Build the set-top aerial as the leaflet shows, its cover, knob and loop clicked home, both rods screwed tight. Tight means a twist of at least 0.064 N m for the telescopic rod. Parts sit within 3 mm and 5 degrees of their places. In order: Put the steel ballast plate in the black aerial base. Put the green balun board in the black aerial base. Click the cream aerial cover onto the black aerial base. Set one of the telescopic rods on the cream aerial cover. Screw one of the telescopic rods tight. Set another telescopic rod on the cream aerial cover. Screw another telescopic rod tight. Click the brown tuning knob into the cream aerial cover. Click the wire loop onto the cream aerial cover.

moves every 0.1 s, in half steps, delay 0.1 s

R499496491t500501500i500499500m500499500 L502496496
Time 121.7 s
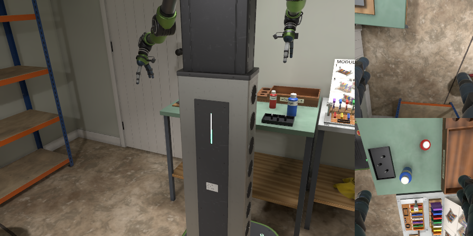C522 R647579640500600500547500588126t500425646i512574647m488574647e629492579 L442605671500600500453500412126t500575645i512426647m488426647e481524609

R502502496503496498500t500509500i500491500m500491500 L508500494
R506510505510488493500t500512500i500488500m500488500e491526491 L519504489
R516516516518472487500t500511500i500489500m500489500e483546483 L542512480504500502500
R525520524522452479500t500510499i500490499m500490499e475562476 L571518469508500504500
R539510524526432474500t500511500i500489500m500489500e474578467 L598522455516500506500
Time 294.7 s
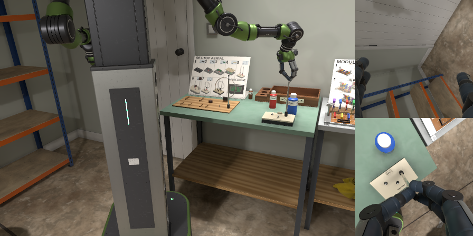C522 R640598605520596481543474414000t500494644i512502644m488510647e551526591 L386574644500550587500587450126t500575645i512426647m488426647e387517519

R502502499503626498500
R500502500503604498500
R499502498500578497500
R497502500500550497500
R496500501500526497500t500508497m500485494
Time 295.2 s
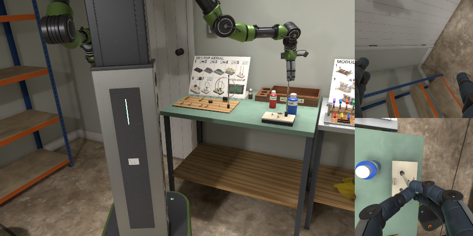C522 R640598604500596473463475410000t500494644i512502644m488510647e549528592 L386574644500550587500587450126t500575645i512426647m488426647e387517519

hold
hold
R497502502500500500500
hold
hold
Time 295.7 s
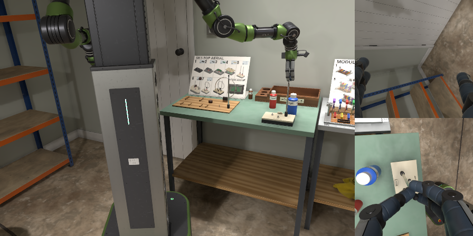C522 R640598604497596474453476415000t500493644i512502644m488510647e549528592 L386574643500550587500587450126t500575645i512426647m488426647e387517519

hold
Rt500506497i500498498m500489495
R496502501500496500500t500502499i500499499m500496498
R494502502500484500500t500499500i500501500m500501500
R495502503500468500500t500498500i500502500m500502500
R493500505500440500500t500497500i500504500m500503500
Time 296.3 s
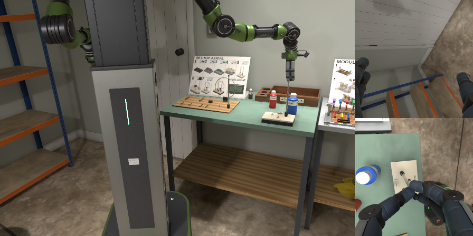C522 R640598604498596473456475413000t500492645i512503644m488512647e549528592 L386574643500550587500587450126t500575645i512426647m488426647e387517519

R493500505500414500500t500496500i500505500m500504500
R492496503502388499500t500493501i500509502m500504500
R492496503502370499500t500493500i500509502
R491496504502360499500t500496501i500507502
R491498504500356500500i500505501m500500499
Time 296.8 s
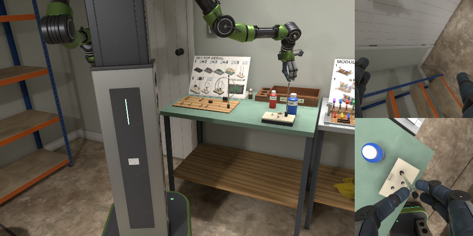C522 R639599605516596478523475406013t500484645i512512646m488516647e549528591 L386574644500550587500587450126t500575645i512426647m488426647e388517519

R490498503501356502500
R491498501501356502500
R490498497501356502500
R489498495500354503500
R491496494498354501500
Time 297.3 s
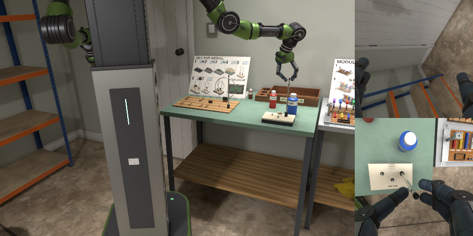C522 R638599605527596503593475472015t500484646i512515646m488516646e554524590 L386574644500550587500587450126t500575645i512426647m488426647e387517519

R492496496498354501500
R493496493498354501500
R495496493498354501500
R497498492498354501500
R500498493498356501500
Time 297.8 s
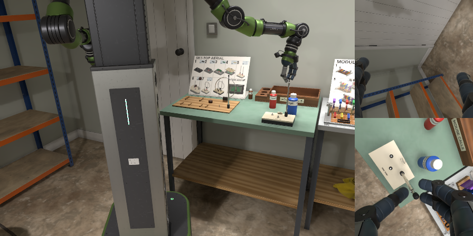C522 R637598604511596525570475567015t500484646i512516646m488516646e560519592 L386574644500550587500587450126t500575645i512426647m488426647e388517519

R500498493498356501500
R501496492498354501500
R503496493499354498500
R504496495499354498500
R503498498499356498500
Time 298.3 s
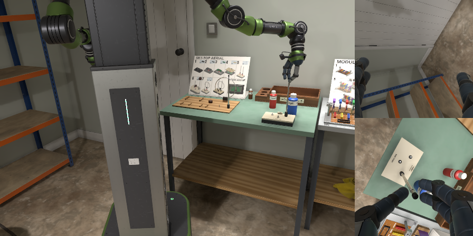C522 R637598603484596522477475594015t500484646i512516646m488516646e560519594 L386574644500550587500587450126t500575645i512426647m488426647e388517519

R507498500499358498500
R506498501499370498500
R506498501499386498500
R503498500499412498500
R502498499500436497500
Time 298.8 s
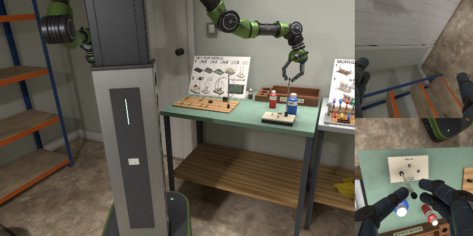C522 R639598602473596499410475536015t500484646i512516646m488516646e555523595 L386574644500550587500587450126t500575645i512426647m488426647e388517519

R500498500502462499500
hold
hold
hold
hold
R499496498t500505499i500496500m500497500
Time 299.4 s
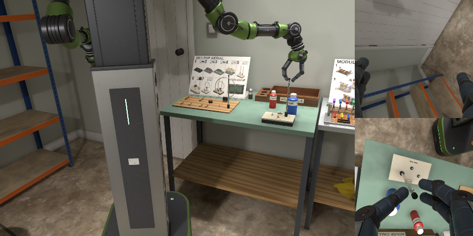C522 R639598602474596494404475515015t500484646i512516646m488516646e553525594 L386574644500550587500587450126t500575645i512426647m488426647e387517519

R500496497m500496500
Rt500505500i500496500m500496500
Rt500504500i500495500m500496500
Rt500504500m500496500
Rt500505500i500495500m500501500
